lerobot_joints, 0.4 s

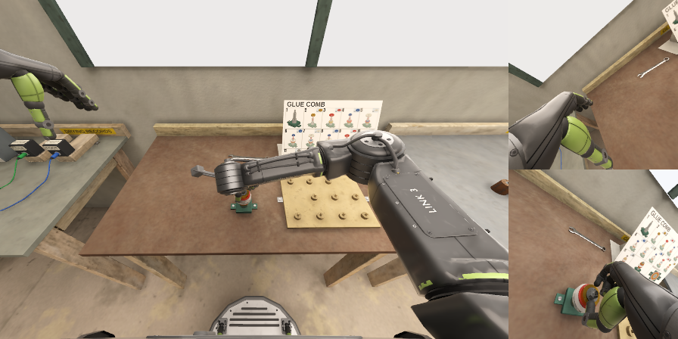R joints 88 6 -102 101 51 -93 114, 458 43 83, 0 1 -100, 96 -28 0, 17, tips 17 24 106, 17 69 108, 6 43 73, -10 40 64, -22 39 56. L joints 105 75 -62 104 86 -97 27, 433 392 382, 0 0 -100, -100 0 0, 96, tips 15 12 123, 21 -106 124, 4 -106 125, -13 -107 122, -28 -104 102. Torso joints 458. Base. Head 0 46. Camera 103 4 566, 69 0 -72, 0 -100 0
{"right_j1.pos": 87.8, "right_j2.pos": 6.2, "right_j3.pos": -101.6, "right_j4.pos": 100.7, "right_j5.pos": 51.1, "right_j6.pos": -93.0, "right_j7.pos": 114.2, "right_grip.pos": 18, "right_thumb_x.pos": 17.2, "right_thumb_y.pos": 24.4, "right_thumb_z.pos": 106.2, "right_index_x.pos": 17.3, "right_index_y.pos": 69.5, "right_index_z.pos": 107.6, "right_middle_x.pos": 6.5, "right_middle_y.pos": 43.2, "right_middle_z.pos": 73.4, "right_ring_x.pos": -10.0, "right_ring_y.pos": 40.3, "right_ring_z.pos": 64.2, "right_little_x.pos": -21.6, "right_little_y.pos": 39.4, "right_little_z.pos": 56.4, "left_j1.pos": 104.8, "left_j2.pos": 74.8, "left_j3.pos": -62.2, "left_j4.pos": 103.9, "left_j5.pos": 85.9, "left_j6.pos": -97.4, "left_j7.pos": 27.5, "left_grip.pos": 100, "left_thumb_x.pos": 15.1, "left_thumb_y.pos": 12.0, "left_thumb_z.pos": 123.1, "left_index_x.pos": 21.1, "left_index_y.pos": -105.7, "left_index_z.pos": 124.2, "left_middle_x.pos": 4.0, "left_middle_y.pos": -106.2, "left_middle_z.pos": 125.3, "left_ring_x.pos": -12.5, "left_ring_y.pos": -106.9, "left_ring_z.pos": 121.5, "left_little_x.pos": -28.1, "left_little_y.pos": -104.4, "left_little_z.pos": 102.2, "t1.pos": 458.2, "forward.pos": 0.0, "left.pos": 0.0, "turn_left.pos": 0.0, "pan.pos": 0.1, "tilt.pos": 45.9}

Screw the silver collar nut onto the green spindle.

{"right_j1.pos": 91.2, "right_j2.pos": 18.2, "right_j3.pos": -104.8, "right_j4.pos": 108.5, "right_j5.pos": 48.2, "right_j6.pos": -64.7, "right_j7.pos": 80.4, "right_grip.pos": 18, "right_thumb_x.pos": 17.3, "right_thumb_y.pos": 24.1, "right_thumb_z.pos": 106.2, "right_index_x.pos": 16.9, "right_index_y.pos": 70.0, "right_index_z.pos": 107.6, "right_middle_x.pos": 6.5, "right_middle_y.pos": 43.5, "right_middle_z.pos": 73.5, "right_ring_x.pos": -10.1, "right_ring_y.pos": 40.2, "right_ring_z.pos": 65.9, "right_little_x.pos": -21.2, "right_little_y.pos": 39.4, "right_little_z.pos": 58.9, "left_j1.pos": 105.1, "left_j2.pos": 74.5, "left_j3.pos": -62.1, "left_j4.pos": 103.3, "left_j5.pos": 86.0, "left_j6.pos": -97.8, "left_j7.pos": 27.2, "left_grip.pos": 100, "left_thumb_x.pos": 15.1, "left_thumb_y.pos": 12.0, "left_thumb_z.pos": 123.1, "left_index_x.pos": 21.1, "left_index_y.pos": -105.7, "left_index_z.pos": 124.2, "left_middle_x.pos": 4.0, "left_middle_y.pos": -106.2, "left_middle_z.pos": 125.3, "left_ring_x.pos": -12.5, "left_ring_y.pos": -106.9, "left_ring_z.pos": 121.5, "left_little_x.pos": -28.1, "left_little_y.pos": -104.4, "left_little_z.pos": 102.2, "t1.pos": 454.0, "forward.pos": 0.0, "left.pos": 0.1, "turn_left.pos": 0.0, "pan.pos": 0.1, "tilt.pos": 45.9}
